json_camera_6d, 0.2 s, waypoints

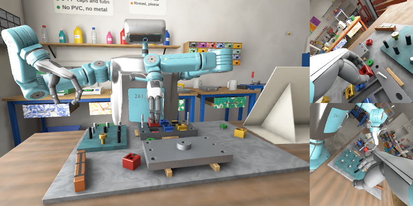R -303 -9 567, 0 98 19, 100 -2 9, 41, tips 15 19 124, 24 75 125, 6 75 125. L -5 54 605, 0 99 16, -18 -16 97, 28, tips 15 -25 124, 24 -69 125, 7 -69 126. Base. Camera 1136, 0 -98 -19
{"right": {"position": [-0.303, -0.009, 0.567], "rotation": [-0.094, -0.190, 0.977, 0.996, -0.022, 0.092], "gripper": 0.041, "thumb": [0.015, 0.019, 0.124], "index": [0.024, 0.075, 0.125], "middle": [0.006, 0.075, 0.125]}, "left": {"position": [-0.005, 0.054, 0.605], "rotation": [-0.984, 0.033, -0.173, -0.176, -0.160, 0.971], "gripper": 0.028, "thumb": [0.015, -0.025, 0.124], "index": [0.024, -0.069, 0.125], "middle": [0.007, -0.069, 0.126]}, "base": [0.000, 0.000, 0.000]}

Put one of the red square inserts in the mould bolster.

{"right": {"position": [-0.303, -0.009, 0.567], "rotation": [-0.094, -0.187, 0.978, 0.996, -0.021, 0.092], "gripper": 0.041, "thumb": [0.015, 0.018, 0.124], "index": [0.024, 0.076, 0.125], "middle": [0.006, 0.075, 0.125]}, "left": {"position": [-0.003, 0.064, 0.611], "rotation": [-0.983, 0.036, -0.178, -0.181, -0.168, 0.969], "gripper": 0.014, "thumb": [0.017, -0.049, 0.117], "index": [0.023, -0.057, 0.122], "middle": [0.006, -0.056, 0.121]}, "base": [-0.001, 0.000, 0.000]}
